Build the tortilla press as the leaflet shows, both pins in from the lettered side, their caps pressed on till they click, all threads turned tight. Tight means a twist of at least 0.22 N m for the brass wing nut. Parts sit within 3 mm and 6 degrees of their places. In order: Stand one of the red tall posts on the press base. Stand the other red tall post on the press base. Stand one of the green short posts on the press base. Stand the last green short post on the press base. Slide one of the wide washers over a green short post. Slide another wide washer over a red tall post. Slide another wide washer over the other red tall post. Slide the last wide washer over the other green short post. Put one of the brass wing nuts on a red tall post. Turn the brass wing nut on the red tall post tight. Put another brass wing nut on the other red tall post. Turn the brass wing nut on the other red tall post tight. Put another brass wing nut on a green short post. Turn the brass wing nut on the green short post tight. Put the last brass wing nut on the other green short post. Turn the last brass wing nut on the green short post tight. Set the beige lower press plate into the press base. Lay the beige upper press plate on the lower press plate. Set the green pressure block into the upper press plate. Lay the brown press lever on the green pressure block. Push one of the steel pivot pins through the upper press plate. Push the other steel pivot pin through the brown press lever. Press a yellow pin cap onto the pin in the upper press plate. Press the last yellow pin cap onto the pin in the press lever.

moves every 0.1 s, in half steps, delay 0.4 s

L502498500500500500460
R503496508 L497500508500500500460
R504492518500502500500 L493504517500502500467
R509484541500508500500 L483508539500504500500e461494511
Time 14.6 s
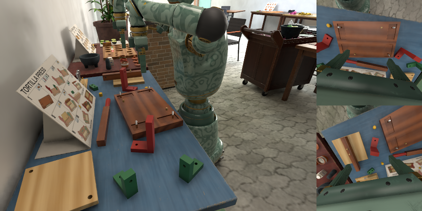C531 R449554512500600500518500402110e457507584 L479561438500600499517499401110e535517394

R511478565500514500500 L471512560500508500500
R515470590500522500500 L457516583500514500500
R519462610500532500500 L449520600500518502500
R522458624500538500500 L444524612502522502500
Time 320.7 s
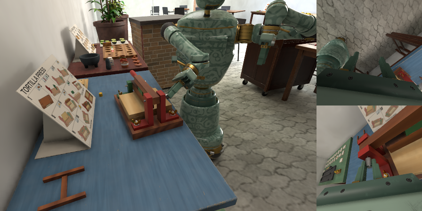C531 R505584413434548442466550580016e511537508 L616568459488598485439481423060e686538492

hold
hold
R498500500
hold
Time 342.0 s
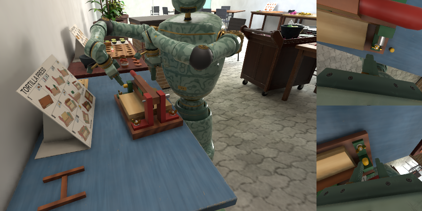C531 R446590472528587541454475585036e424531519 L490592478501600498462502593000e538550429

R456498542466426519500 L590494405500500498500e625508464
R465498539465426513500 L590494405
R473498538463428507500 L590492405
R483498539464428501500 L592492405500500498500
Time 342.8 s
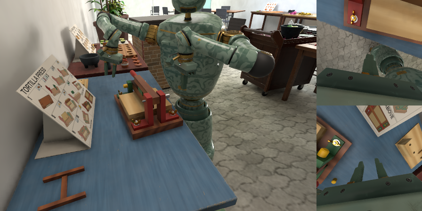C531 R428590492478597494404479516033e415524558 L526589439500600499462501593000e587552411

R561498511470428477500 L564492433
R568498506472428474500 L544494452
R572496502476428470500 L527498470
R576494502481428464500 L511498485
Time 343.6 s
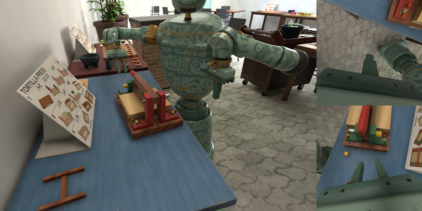C531 R448588499536580452431489429033e422550598 L553586411501600500463500593000e621554418

R573544512503432462500
R549568508504456474500
R526576506501482490500
R514560505
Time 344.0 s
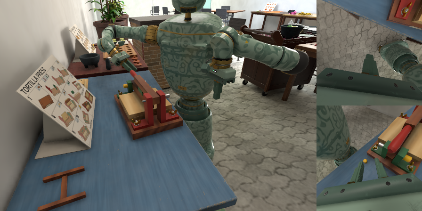C531 R464588501575562477474495404033e417546588 L553586411501600500462501593000e621554418

R510538503500500500500
R506518501
R502506500
hold
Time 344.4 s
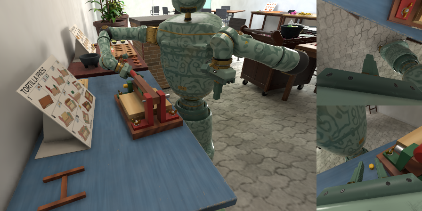C531 R473602503587550500500499400033e412546569 L553586411501600500462501593000e621554418

hold
hold
hold
hold
R508512501
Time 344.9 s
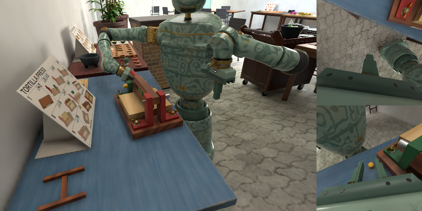C531 R474605503587549500500499400033e411548567 L553586411501600500462501593000e621554418

R516526499
R518532500
R516532499500500502500
R514530501
R512526501e501520494
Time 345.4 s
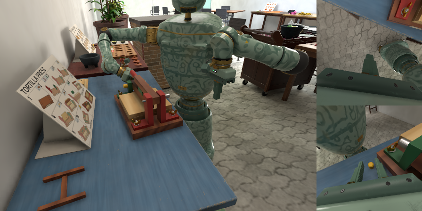C531 R475607503587550500500499400033e411548566 L553586411501600500462501593000e621554418

R506516501
hold
hold
R502498500500500500467
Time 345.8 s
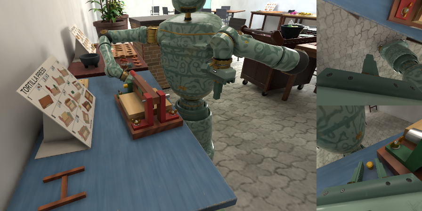C531 R479614502587550500500500400033e411551563 L553586411501600500462501593000e621554418

hold
hold
hold
hold
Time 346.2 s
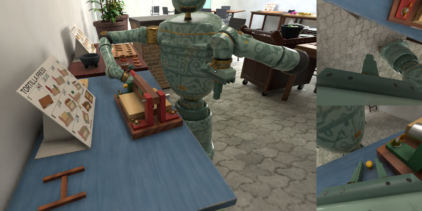C531 R479615502587550500500499400033e411553563 L553586411501600500462501593000e621553418

hold
R500488500 L492496503
R500472500 L478494504
R500448500 L457492508
R500424500 L437490513
R500398498 L414486517
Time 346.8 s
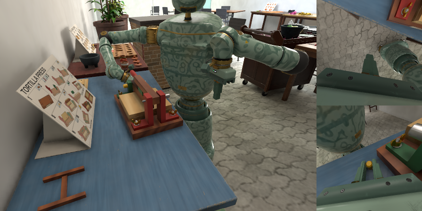C531 R479615502587550500500500400018e411553563 L553586411501600500462501593000e621553418

R499380492502502500500e504458518 L398482517
R498374476510512503500e503452510 L390480519
R498378458519524508500e505446490 L392482521
R496392433531536511500 L410492517
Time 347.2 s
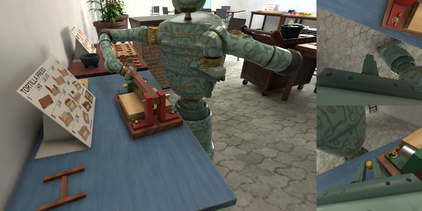C531 R479602502586551500500499400018e411550566 L542584413501600500462501593000e613552415

R493408411541546512500 L435504513
R493436393549554510500 L465518507
R492458381552558506500e518438409 L488522503
R492478379554560503500e524444406 L500514500
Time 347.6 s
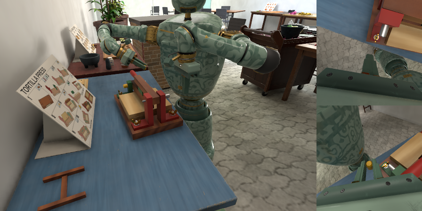C531 R478578496583555495488509401018e412540568 L520581417502600500462501593000e591549411

R492492381554560497500e528458406
R492500385553560490500e532470406
R493504387551560486500
R494502385550562480500
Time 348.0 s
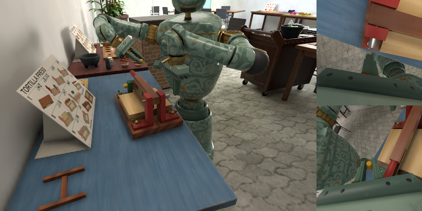C531 R477566474576564487453541422018e414527553 L513584418502600500462501593000e582550411

R494502383548562474500
R494502377545560470500
R495500373539560465500
R495500367535558463500e545538416
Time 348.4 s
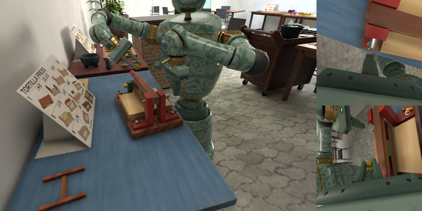C531 R475565450574565481433567468018e421520533 L513584418501600500462501593000e582551411

R493504367529556460500e551544414
R494530377521548464500e549564424
R494560399514540471500
R497580438507526483500
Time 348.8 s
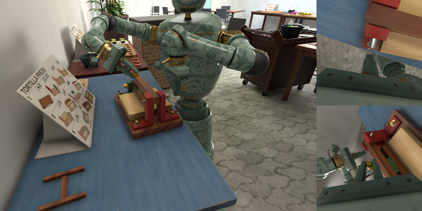C531 R474565424577555469448583519018e428524515 L513584418501600500462501593000e582551411

R502580474 L500498502
R512556497
R518530506
R511510507
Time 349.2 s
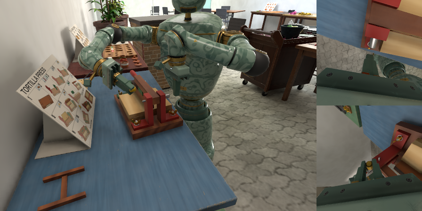C531 R473573401577543453478587544018e439536499 L513584418501600500462501593000e582551411

R504502504
hold
hold
hold
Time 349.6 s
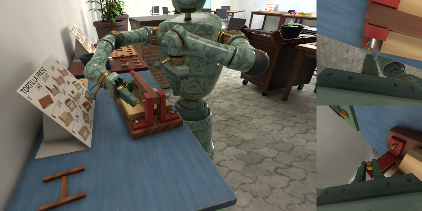C531 R475583400576542451480587545018e439544497 L513584418501600500462501593000e582551411

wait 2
R502500500 L498498500
R506502501502500500500 L496498500498500502500
R508502503 L492498497
R508500505 L490498497
R506498504 L490498497
R508498505 L490500497
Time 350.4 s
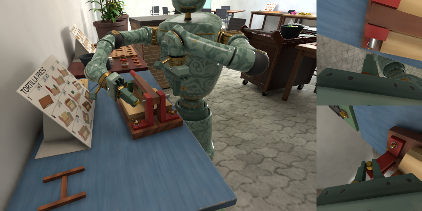C531 R475583400576542451480587545018e439544498 L513584418501600500462501593000e582551411

R510498505 L490500497
R510498505 L490498495
R508498505 L488498495
R508498503 L490498497
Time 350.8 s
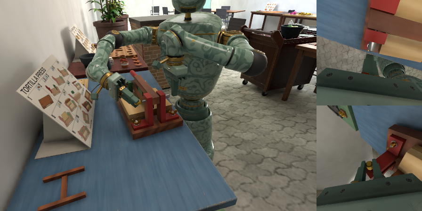C531 R477583401576543451480587546018e439544498 L511584417500600499462501593000e580551411

R510498505
R512498505
R510498505
R508498505
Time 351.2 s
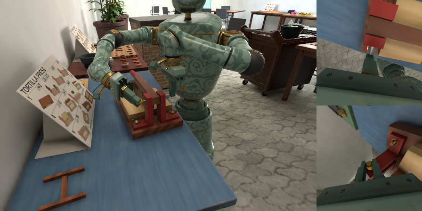C531 R478583401576543451480587545018e438543499 L509584416500600499462501593000e578551411

hold
hold
R504500502 L498500500
R506500502 L494500499
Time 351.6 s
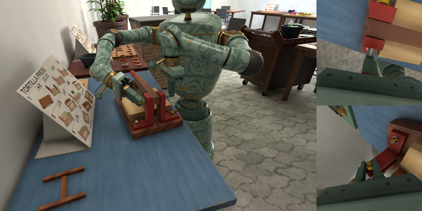C531 R480583402576543451480587546018e438542499 L508584416500600499462501593000e577551412

R506498504 L492498497
R508498505500500498500 L490498497
R510500505
R512500505 L488498495
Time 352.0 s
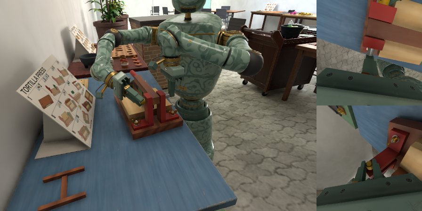C531 R481583402576543451480587545018e437542499 L508584416500600499462501593000e577551412

R514500505
R516500505 L486500495
hold
R516500505
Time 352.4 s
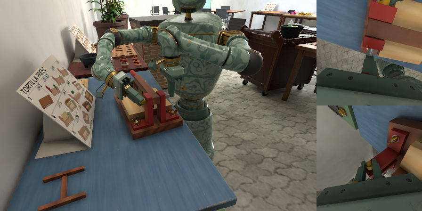C531 R481583402575543450481587545018e437542500 L508584416501600499463501593000e577551412

hold
hold
hold
R510500503 L490498497
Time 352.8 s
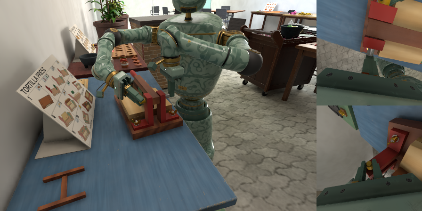C531 R481583403574543449481587545018e436542500 L508584416502600500463501593000e576551412

R506500501 L496498500
R502500500 L500498502
R500498500 L502500502
R496498500 L506500504
L510498505
L512498505
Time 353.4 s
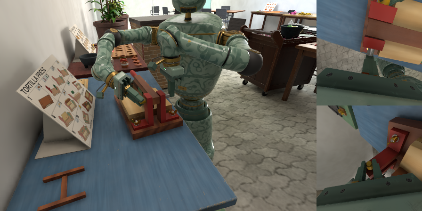C531 R481583402576543450481587545018e437542500 L508584416502600499463501593000e577551412

L512498505
hold
hold
L500500502
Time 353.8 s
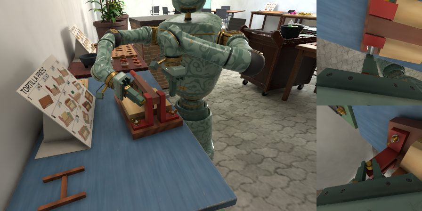C531 R481583402576543451481587545018e437542499 L510584416500600499462501593000e578551411

R496498500
hold
hold
R500498502500500500500
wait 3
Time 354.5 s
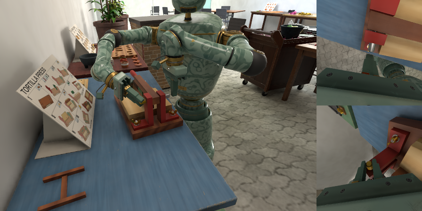C531 R481583402576543451481587545018e437542499 L511584417500600499462501593000e580551411

R500498500500500500517
hold
hold
R502500502
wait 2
R489492509 L506490502
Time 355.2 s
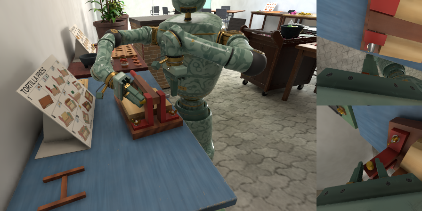C531 R481583402576543451481587546035e437542499 L511584417500600499462501593000e580551411

R478486518 L514480505
R470476542502500504500 L532478503
R468472566505500508500 L556482499
R470464594513500517500 L585496491
R476462614518498526515 L605510487500500500540
R477462627521498532500 L614518486502500498540
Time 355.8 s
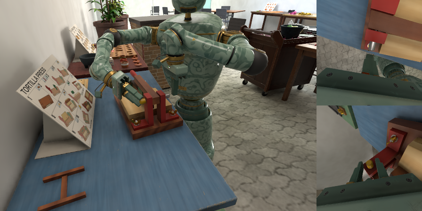C531 R479582404576543451481587546035e436541501 L512582417500600499462501593000e581550411

R475464630525498536500e500390592 L612518485502500498540
R473464634529498541500e506408591 L598516486502500498540
R471464634530498545500e506430591 L581512487500500498540
R471464634530498547500e507448587 L555508491500500498540
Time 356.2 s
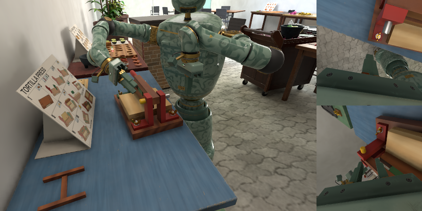C531 R473576422570554454471581552037e427526516 L528582415500600498462501593000e597549411

R469462634532500547500e507460585 L535504495
R469462634530500545500e503476579 L516502497
R469460632531500543500e498492574
R469458632529500539500e492506570
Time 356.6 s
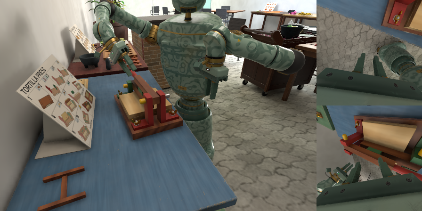C531 R467569449552579466452559564050e427507536 L548585412500600499462501593039e617552416

R471458628525500536500e490514565
R474462614522500528500e487522555
R480468595516500521500e486526543
R486478565513500513500e491518529
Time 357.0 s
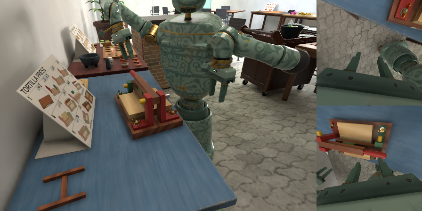C531 R461561477524596484438528573050e427502554 L553586411500600500462500593050e622553418

R492486542e497510516
R498492520e499504506
R499496508502500502500
hold
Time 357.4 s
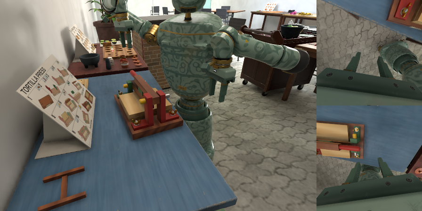C531 R455554500503600497435505576050e424507567 L553586411500600500462501593050e622553418

hold
hold
hold
hold
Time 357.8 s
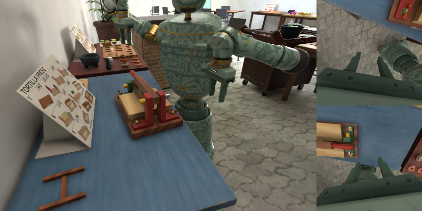C531 R454552505500600500435500576050e424509570 L553586411501600500462501593050e622553418

hold
hold
hold
hold
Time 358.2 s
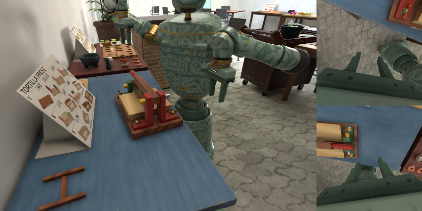C531 R454552505500600500435500576050e424509570 L553586411501600500462501593050e622553418

hold
hold
hold
hold
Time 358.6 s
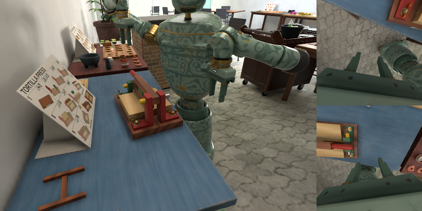C531 R454552505500600500435500576050e424509570 L553586411501600500462501593050e622553418

done
